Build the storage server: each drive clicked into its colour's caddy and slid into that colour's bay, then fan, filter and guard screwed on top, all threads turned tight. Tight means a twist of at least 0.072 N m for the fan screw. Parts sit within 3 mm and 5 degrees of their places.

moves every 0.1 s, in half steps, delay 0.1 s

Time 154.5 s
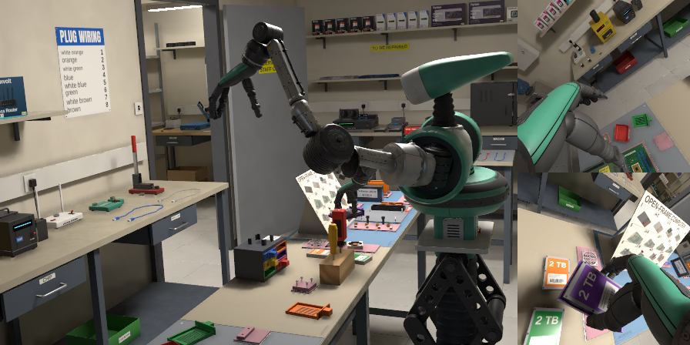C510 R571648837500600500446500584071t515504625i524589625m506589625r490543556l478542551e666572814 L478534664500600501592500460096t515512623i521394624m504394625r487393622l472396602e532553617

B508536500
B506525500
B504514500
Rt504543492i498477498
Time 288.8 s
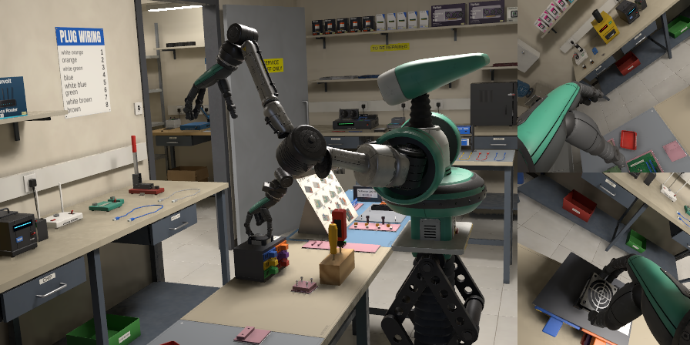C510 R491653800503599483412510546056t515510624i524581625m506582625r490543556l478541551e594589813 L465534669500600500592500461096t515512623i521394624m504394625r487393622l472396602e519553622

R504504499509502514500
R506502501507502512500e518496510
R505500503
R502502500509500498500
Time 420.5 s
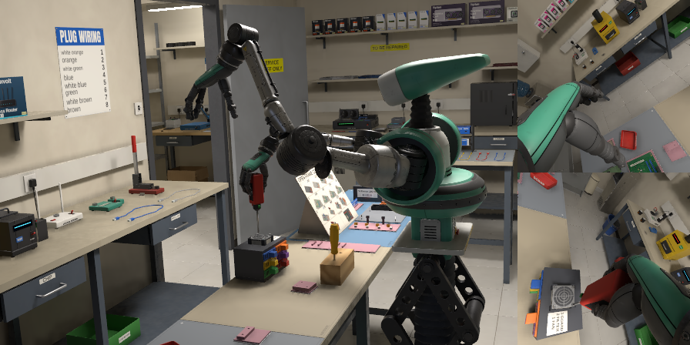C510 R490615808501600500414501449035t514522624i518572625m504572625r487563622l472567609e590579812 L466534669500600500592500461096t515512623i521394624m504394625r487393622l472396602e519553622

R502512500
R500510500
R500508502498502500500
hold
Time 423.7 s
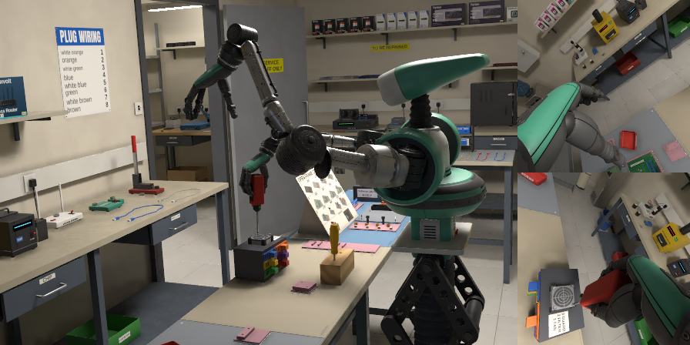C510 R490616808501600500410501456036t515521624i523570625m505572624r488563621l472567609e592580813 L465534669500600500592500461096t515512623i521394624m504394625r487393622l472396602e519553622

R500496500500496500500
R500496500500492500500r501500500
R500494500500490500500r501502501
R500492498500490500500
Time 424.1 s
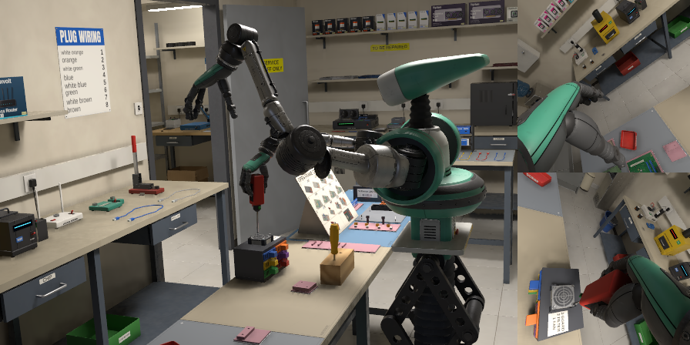C510 R490616809501600500413501451035t516521624i522570625m505571624r488563621l472567609e591579813 L465534670500600500592500461096t515512623i521394624m504394625r487393622l472396602e519553622

hold
Rr501505501
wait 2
R502480499t507555470r501502500
R499468496
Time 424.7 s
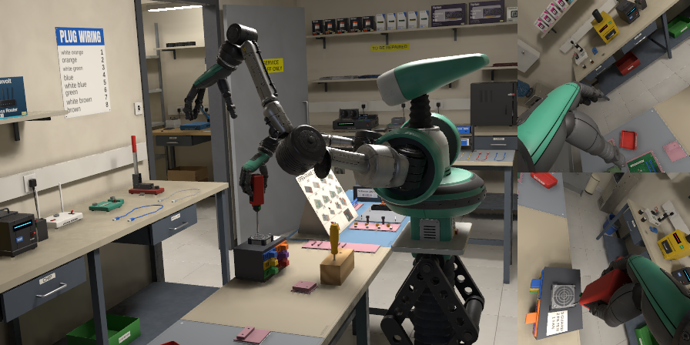C510 R490615809501600500414501449035t517521625i522571625m505571624r488563621l472567609e590579812 L465534670500600500592500461096t515512623i521394624m504394625r487393622l472396602e519553622

R490470479500496500500r501500500
R480486461498490500500
R475492455498490500500
R477496460500492500500t506555470r501502501
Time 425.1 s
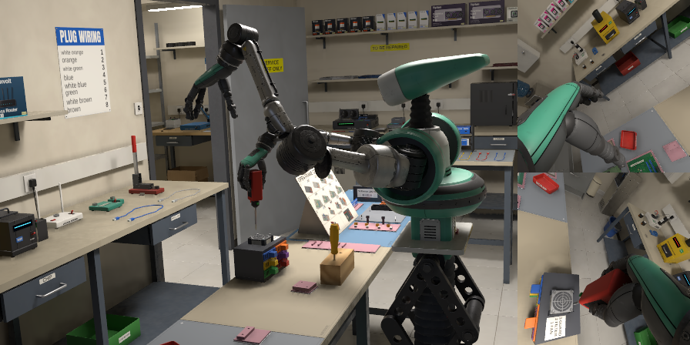C510 R487611803501600499416500445035t518521625i522571625m505571624r488562621l472567609e586578809 L466534669500600500592500461096t515512623i521394624m504394625r487393622l472396602e519553622

R484502472500494500500
R492506482500496500500t505555470m500480492r501504501
R498504491
R501500496
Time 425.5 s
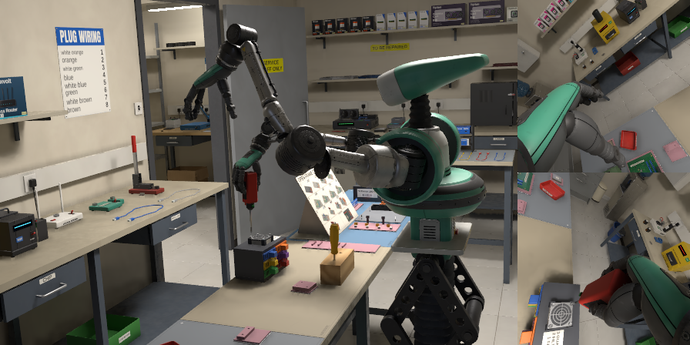C510 R484612798501600499418501442035t518521624i522571625m505571624r488562621l472567609e583578807 L465534669500600500592500461096t515512623i521394624m504394625r487393622l472396602e519553622

hold
Rr501502501
R500498500
R500504500502500499500
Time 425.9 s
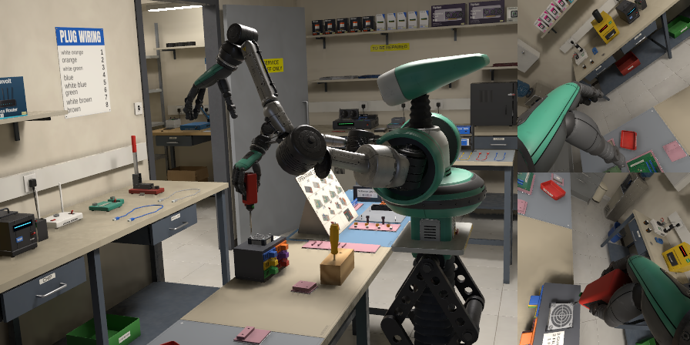C510 R484612798501600499418500442035t518521624i522571625m505571625r488563621l472567609e583578807 L465534670500600500592500461096t515512623i521394624m504394625r487393622l472396602e519553622

R500510500t505555470r501505501
R500510500
R502510500
R502510499r501501500
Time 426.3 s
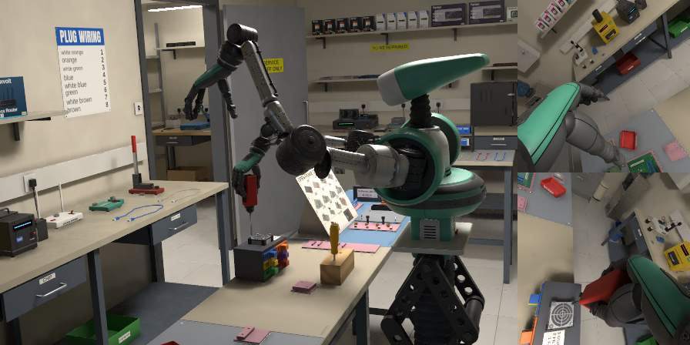C510 R483614798502600500418502442035t517521624i522571625m505572625r488563622l472567609e583579807 L465534669500600500592500461096t515512623i521394624m504394625r487393622l472396602e519553622

R502512499
Rr501499500
R500512502500500498500
R499514504
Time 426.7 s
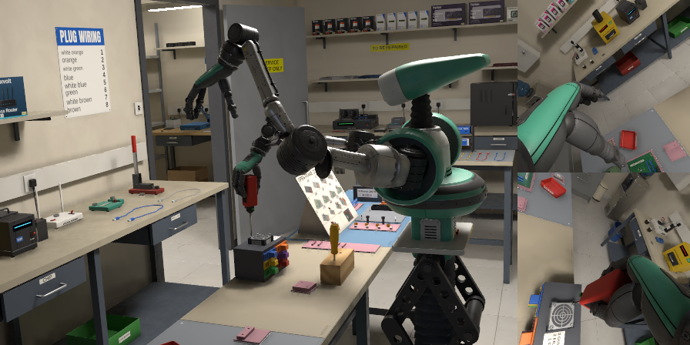C510 R484614797501600500418501442035t517521624i522571625m505571625r488563621l472567609e583579807 L466534669500600500592500461096t515512623i521394624m504394625r487393622l472396602e519553622

hold
Rr501501501
hold
Rr501502501
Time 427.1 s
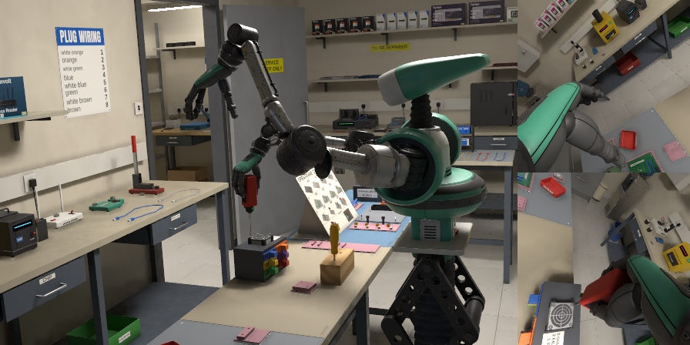C510 R484614798501600501418501442035t517521624i522571625m505571625r488563621l472567609e583579807 L466534669500600500592500461096t515512623i521394624m504394625r487393622l472396602e519553622

Rr501505501
hold
Rr501503501
Rr501500500
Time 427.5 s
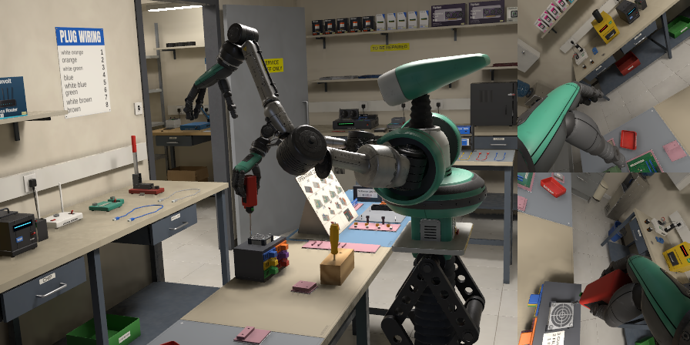C510 R483614797501600500418501442035t516521624i522571625m505572625r488564621l472567609e583579807 L466534669500600500592500461096t515512623i521394624m504394625r487393622l472396602e519553622

hold
R503514503
hold
hold
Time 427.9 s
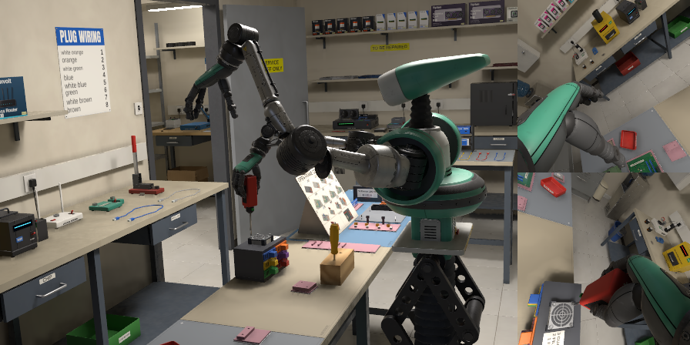C510 R484614798501600501418501442035t516521624i522571625m505572625r488563621l472567609e583579807 L466534669500600500592500461096t515512623i521394624m504394625r487393622l472396602e519553622

hold
hold
hold
hold
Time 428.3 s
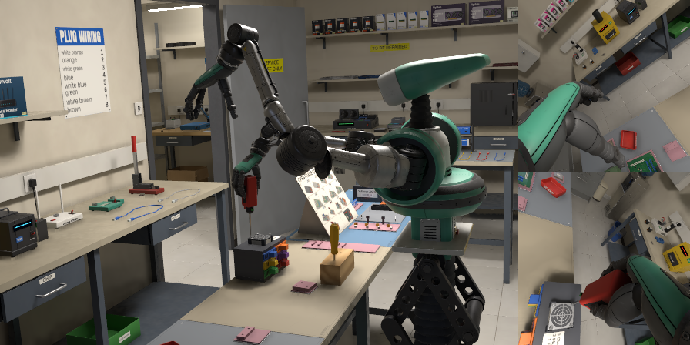C510 R483614797501600500418501442035t516521624i522571625m505571625r488563621l472567609e583579807 L466534669500600500592500461096t515512623i521394624m504394625r487393622l472396602e519553622

hold
R502514500
hold
hold
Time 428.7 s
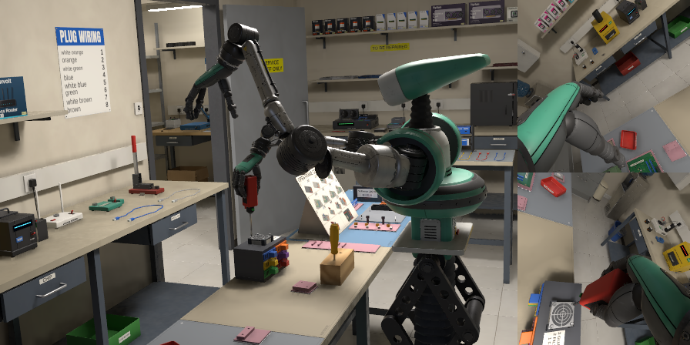C510 R484615798501600500418501442035t516521624i522571625m505572625r488563621l472567609e583579807 L466534669500600500592500461096t515512623i521394624m504394625r487393622l472396602e519553622

hold
hold
hold
hold
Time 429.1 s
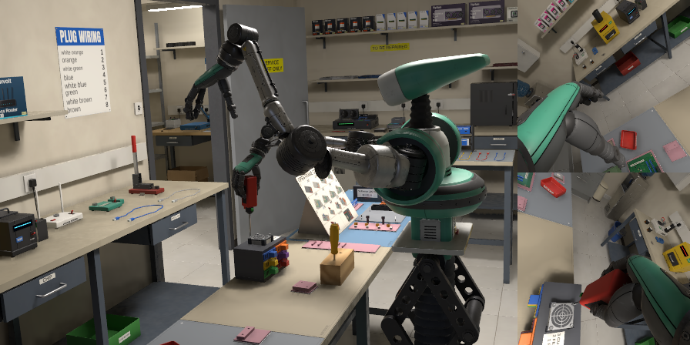C510 R483615797501600500418501442035t516521624i522571625m505571625r488563621l472567609e583579807 L466534669500600500592500461096t515512623i521394624m504394625r487393622l472396602e519553622

R501514502
hold
hold
hold
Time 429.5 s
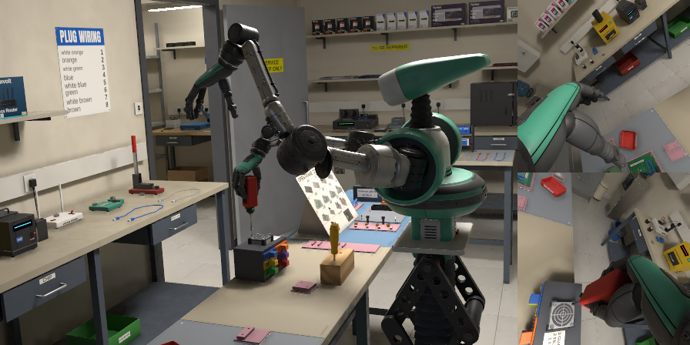C510 R484615797501600500418501442035t516521624i522571625m505572625r488563621l472567609e583579807 L466534669500600500592500461096t515512623i521394624m504394625r487393622l472396602e519553622

hold
hold
hold
hold
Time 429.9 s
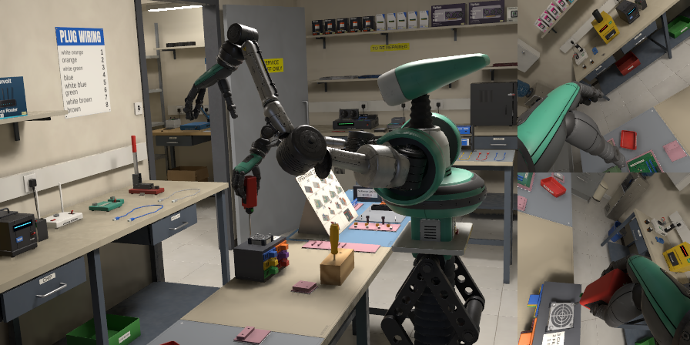C510 R483615797501600500418501442035t516521624i522571625m505572625r488563621l472567609e583580807 L466534669500600500592500461096t515512623i521394624m504394625r487393622l472396602e519553622

R501514502
hold
hold
hold
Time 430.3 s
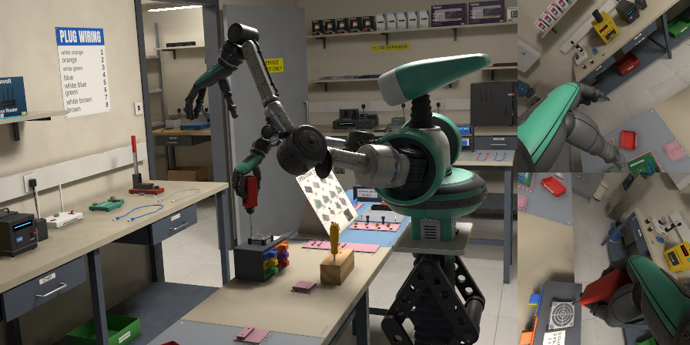C510 R484615797501600500418501442035t516521624i522571625m505572625r488563621l472567609e583580807 L466534669500600500592500461096t515512623i521394624m504394625r487393622l472396602e519553622

hold
hold
hold
hold
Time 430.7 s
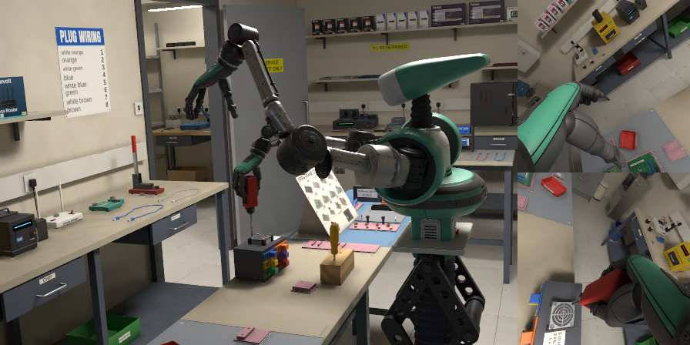C510 R484615798502600500418502442035t516521624i522571625m505572625r488563621l472567609e583579807 L466534669500600500592500461096t515512623i521394624m504394625r487393622l472396602e519553622

hold
hold
R500510502
R500510502500502498500
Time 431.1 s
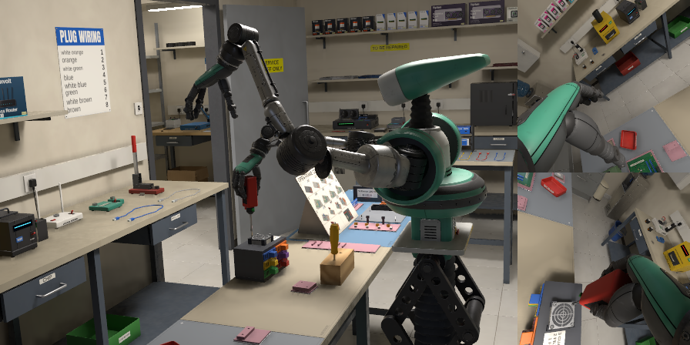C510 R484615798502600500418501442035t516521624i522571625m505572625r488563621l472567609e583579807 L466534669500600500592500461096t515512623i521394624m504394625r487393622l472396602e519553622

R500508502
R501508502500502500500
R501508502500504500500
hold
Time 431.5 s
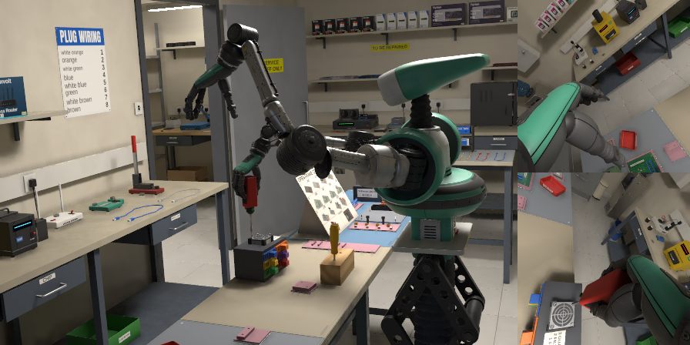C510 R484615798502600500418502443035t516521624i522571625m505572625r488563621l472567609e583580808 L466534669500600500592500461096t515512623i521394624m504394625r487393622l472396602e519553622

R500506500t505555470
R500506500500502500500
hold
R500508502500504498500
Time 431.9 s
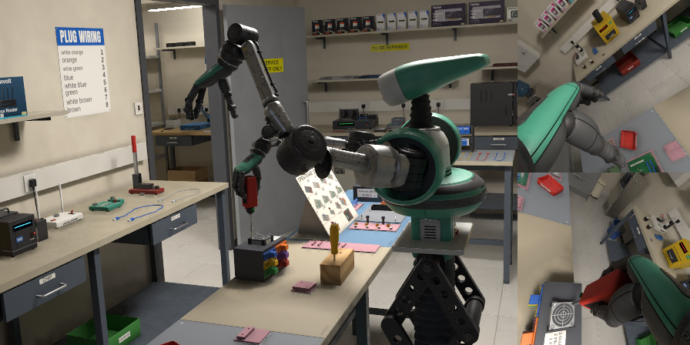C510 R484615798501600500417501445035t515521624i522571625m505572625r488564622l472567609e584580808 L466534669500600500592500461096t515512623i521394624m504394625r487393622l472396602e519553622

hold
R502502500500502500500r502498500
R504504501500502500500
R502504500
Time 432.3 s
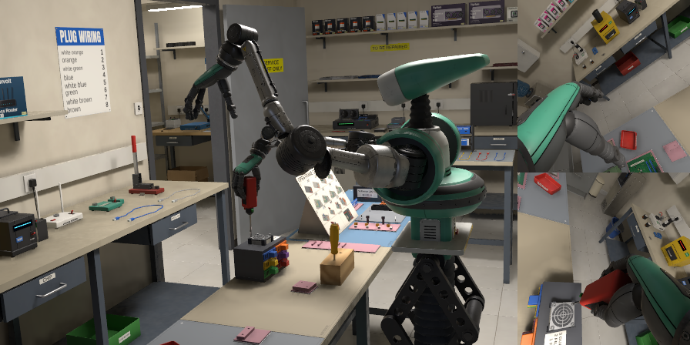C510 R483615798501600500416501446035t515521624i522571625m505572625r488564622l472567609e584580808 L465534669500600500592500461096t515512623i521394624m504394625r487393622l472396602e519553622

R502506500500504498500t507555470r501500500
hold
hold
R500502500500502498500
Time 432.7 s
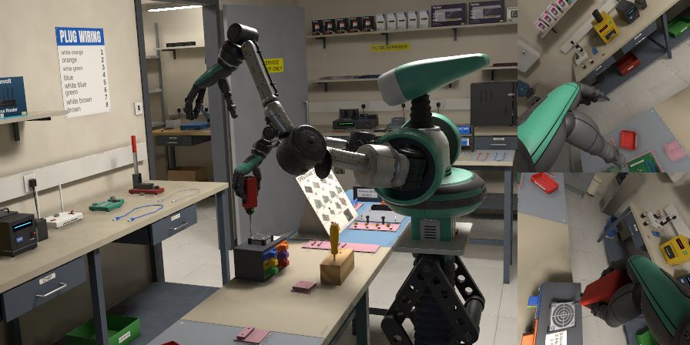C510 R484616798501600500415501448035t515521624i522571625m505572625r488564622l472567609e584580808 L466534669500600500592500461096t515512623i521394624m504394625r487393622l472396602e519553622

Rt508555470r502498500
R501504502500504500500r502497499
hold
R501504502500502498500
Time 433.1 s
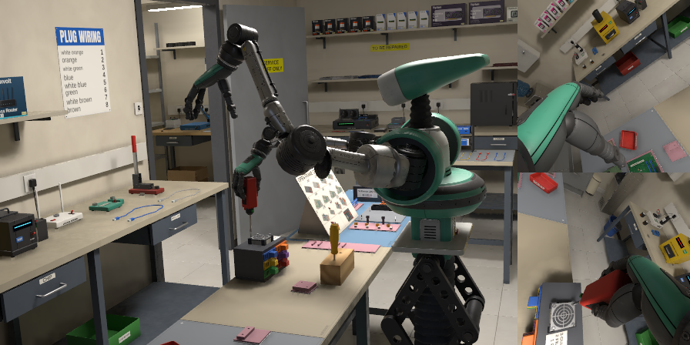C510 R484616798501600500414501449035t514521624i522571625m505572625r488564622l472567609e585580809 L465534669500600500592500461096t515512623i521394624m504394625r487393622l472396602e519553622

hold
hold
hold
R500498500500500500500t510555470r501496499
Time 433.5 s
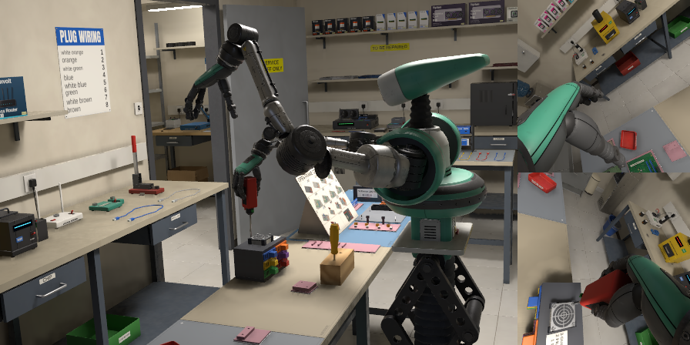C510 R484616798501600500414501449035t514521624i522571625m505572625r488564622l472567609e585580808 L466534669500600500592500461096t515512623i521394624m504394625r487393622l472396602e519553622

hold
hold
Rr501498500
hold
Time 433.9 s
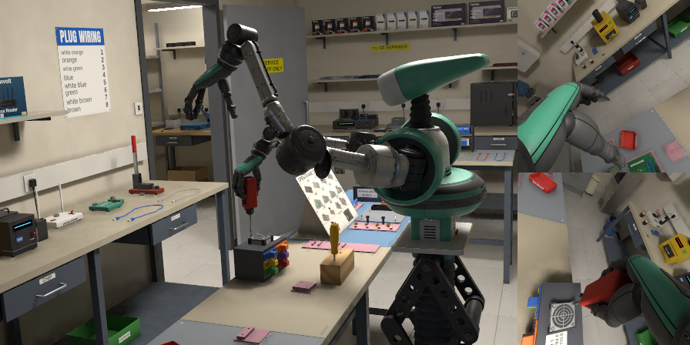C510 R483616798501600500414501449035t515521624i522571625m505572625r488564621l472567609e585580808 L465534669500600500592500461096t515512623i521394624m504394625r487393622l472396602e519553622

hold
R500498500500498500500r501501500
R502496500500492500500
R502494500500490500500
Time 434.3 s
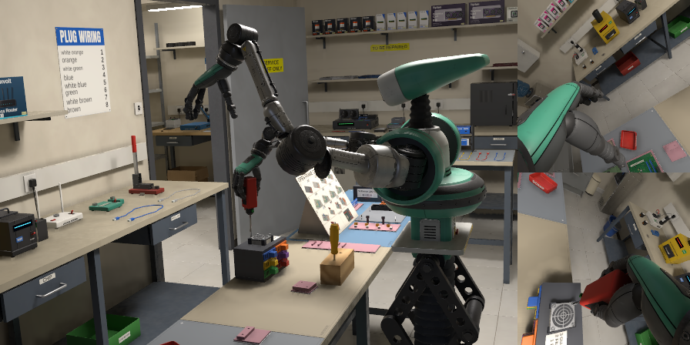C510 R483616798501600500415501448035t515521624i522571625m505572625r488564622l472567609e584580808 L465534669500600500592500461096t515512623i521394624m504394625r487393622l472396602e519553622

R500492500500490500500r501499500
R500492500500492500500
hold
Rm500480492r501502501
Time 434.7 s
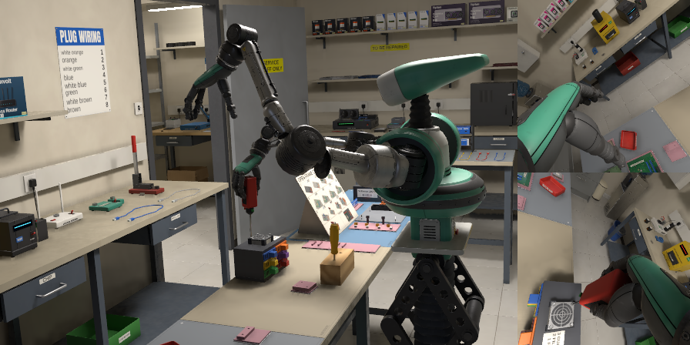C510 R483615798501600500419501442035t517521624i522571625m505572625r488563622l472567609e583580807 L465534670500600500592500461096t515512623i521394624m504394625r487393622l472396602e519553622

hold
R500496498r501504501
R500488498
R502476500
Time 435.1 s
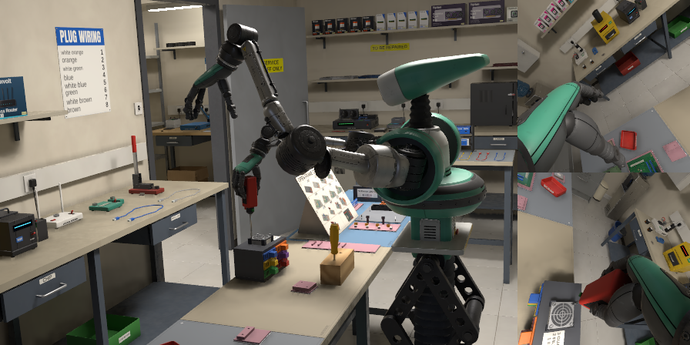C510 R484615798501600500419501442035t517521624i522571625m505572625r488563622l472567609e583580807 L465534670500600500592500461096t515512623i521394624m504394625r487393622l472396602e519553622

R518472504500502500500
R539478509500504498500
R554488515500504498500
R558494517500504500500
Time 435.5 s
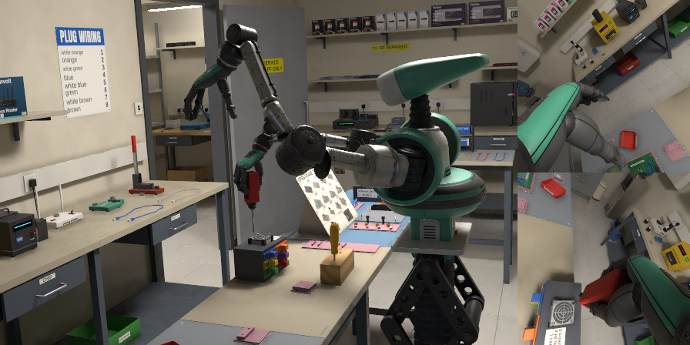C510 R488610799502600501418502444035t517521624i522571625m505572625r488564622l472567609e589579812 L465534669500600500592500461096t515512623i521394624m504394625r487393622l472396602e519553622

R554498515500504500500
R545498510
R531502507499502498500
R519504505t506555470r501502500
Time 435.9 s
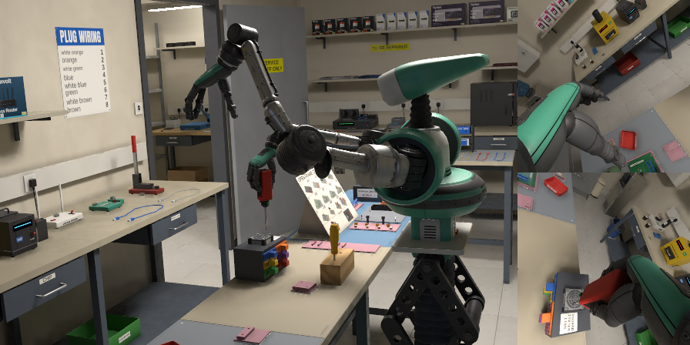C510 R499611802502600501416502445035t517521624i522571625m505572625r488564622l472567609e599581817 L466534670500600500592500461096t515512623i521394624m504394625r487393622l472396602e519553622

R510504502
hold
Rr501498500
hold
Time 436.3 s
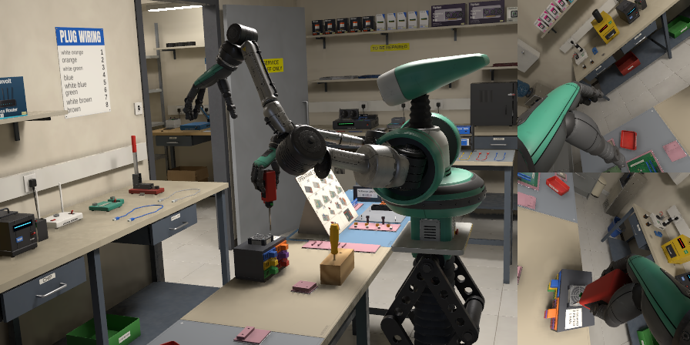C510 R501612803502600500416502446035t516521624i522571625m505572625r488564622l472567609e600581817 L465534669500600500592500461096t515512623i521394624m504394625r487393622l472396602e519553622

R500498498
R503504497502500500500r501504501
R503510495
R503512497
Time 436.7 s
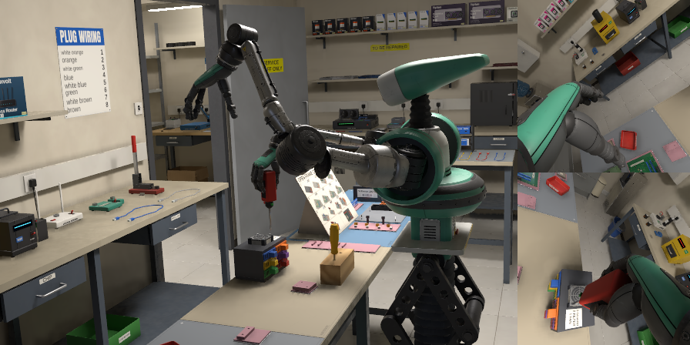C510 R501613802502600501416502446035t516521624i522571625m505572625r488564622l472567609e600581817 L465534669500600500592500461096t515512623i521394624m504394625r487393622l472396602e519553622

R502510500r501502500
R500510500
R500510500r501500500
R500510500r501499500
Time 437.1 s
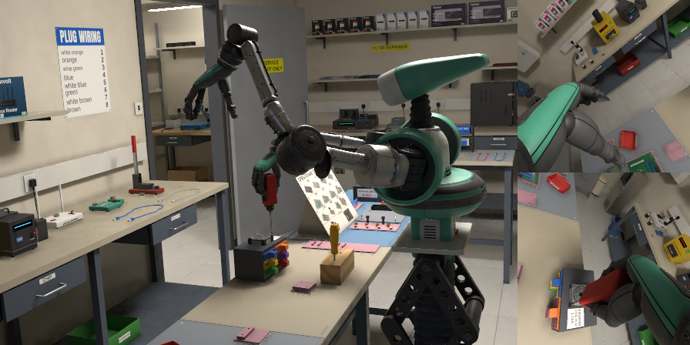C510 R501615802502600501416503446035t516521624i522571625m505572625r488564622l472567609e600582817 L465534670500600500592500461096t515512623i521394624m504394625r487393622l472396602e519553622

R502512500
Rr501501500
hold
R500514502
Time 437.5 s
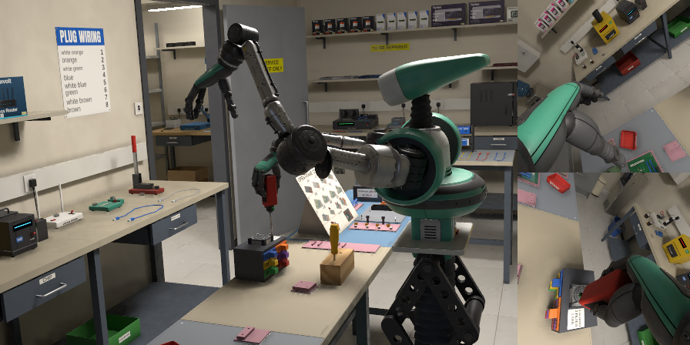C510 R501615802502600501416502446035t516521624i522571625m505572625r488564622l472567609e601583817 L466534669500600500592500461096t515512623i521394624m504394625r487393622l472396602e519553622

hold
Rr501499500
R501512502
hold
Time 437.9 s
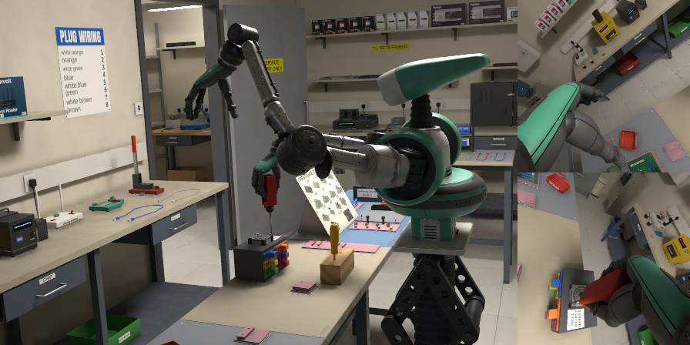C510 R501615802502600501416502446035t516521624i522571625m505572625r488563622l472567609e601583817 L466534669500600500592500461096t515512623i521394624m504394625r487393622l472396602e519553622

Rr501502500
hold
hold
Rr501497499
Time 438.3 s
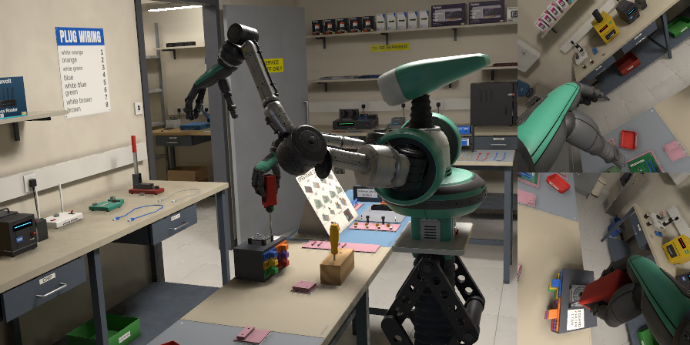C510 R501615802501600501416502446035t516521624i522571625m505572625r488564621l472567609e601583817 L466534669500600500592500461096t515512623i521394624m504394625r487393622l472396602e519553622

R501514502
hold
Rm500480493r501499500
R501512502502500499500
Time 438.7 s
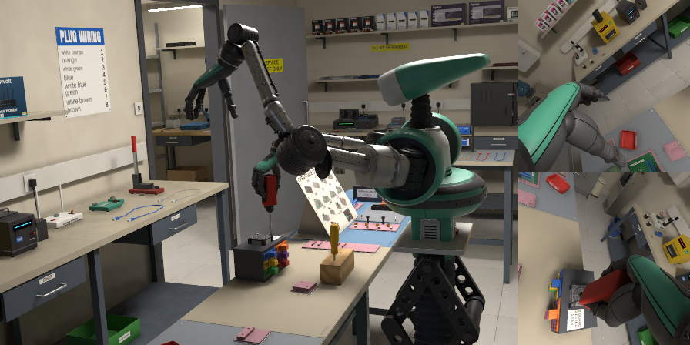C510 R501615802501600501416501446035t516521624i522571625m505572625r488563621l472567609e601583817 L466534669500600500592500461096t515512623i521394624m504394625r487393622l472396602e519553622

hold
Rr501501500
hold
hold
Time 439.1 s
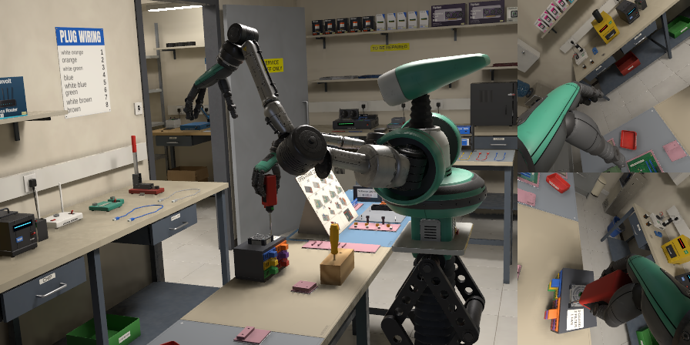C510 R501615802501600501416502446035t516521624i522571625m505572625r488564622l472567609e601583817 L466534669500600500592500461096t515512623i521394624m504394625r487393622l472396602e519553622

Rr501499500
R501514502
hold
Rr501501500
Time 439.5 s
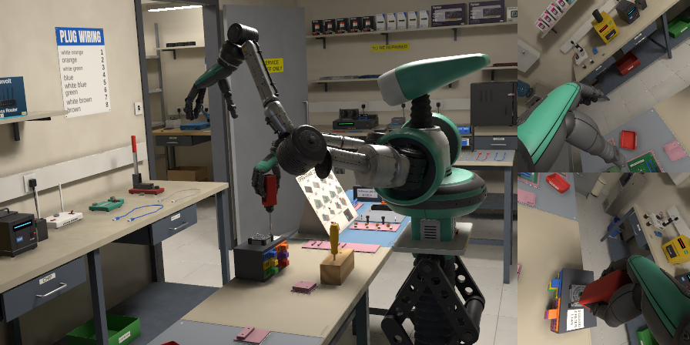C510 R501615802501600501416502446035t516521624i522571625m505572625r488563622l472567609e601583817 L466534669500600500592500461096t515512623i521394624m504394625r487393622l472396602e519553622

R501512504
hold
Rr501499500
R501514502
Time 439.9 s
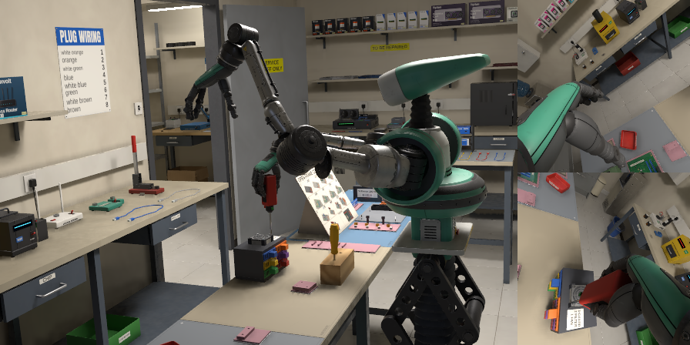C510 R501615802501600501416502446035t516521624i522571625m505572625r488564622l472567609e601583817 L466534669500600500592500461096t515512623i521394624m504394625r487393622l472396602e519553622

hold
R501512502r501502500
hold
hold
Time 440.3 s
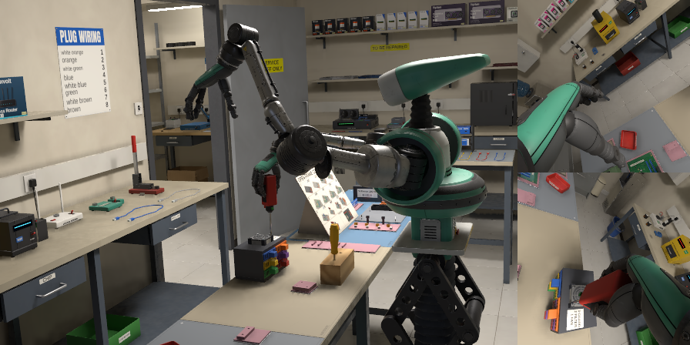C510 R501615802501600501416502446035t516521624i522571625m505572625r488564622l472567609e601583817 L466534669500600500592500461096t515512623i521394624m504394625r487393622l472396602e519553622

R501514502r501497499
hold
hold
R501512502r501499500
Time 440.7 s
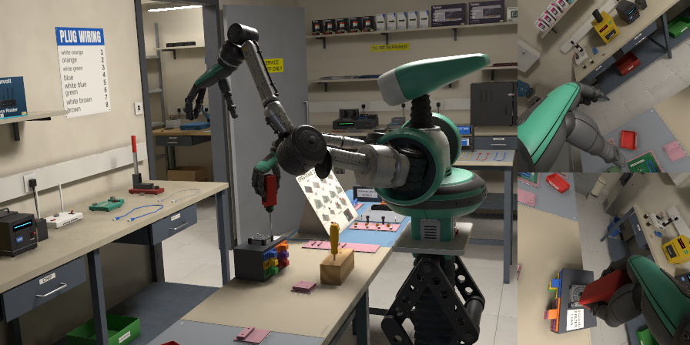C510 R501615802501600501416502446035t516521624i522571625m505572625r488563621l472567609e601583817 L466534669500600500592500461096t515512623i521394624m504394625r487393622l472396602e519553622

hold
hold
Rr501501500
hold
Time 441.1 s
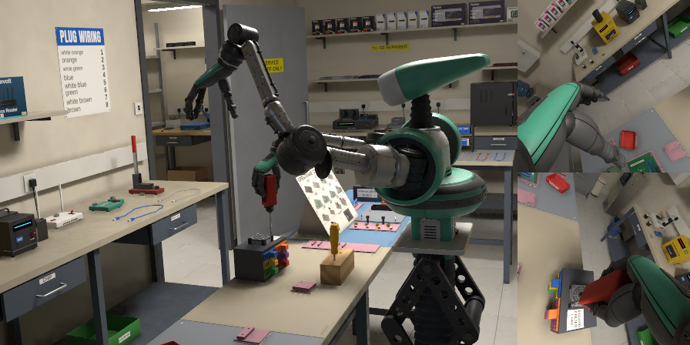C510 R501615802501600501416502446035t516521624i522571625m505572625r488563622l472567609e601583817 L466534669500600500592500461096t515512623i521394624m504394625r487393622l472396602e519553622

R501514502
Rr501499500
hold
hold
